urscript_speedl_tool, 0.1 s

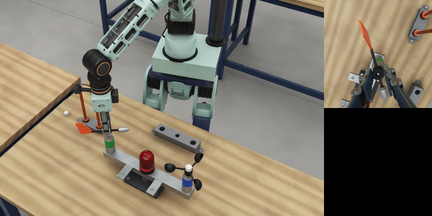R -189 974 881, 0 100 0, -8 0 100, 25. Base. Camera 1173, 0 71 71, 100 0 0

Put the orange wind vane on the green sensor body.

speedl(in_tool([0.001, 0.000, 0.022, 0.00, 0.00, 0.00]), a=5)
rq_move(222)
set_base([0.000, 0.000, 0.00])
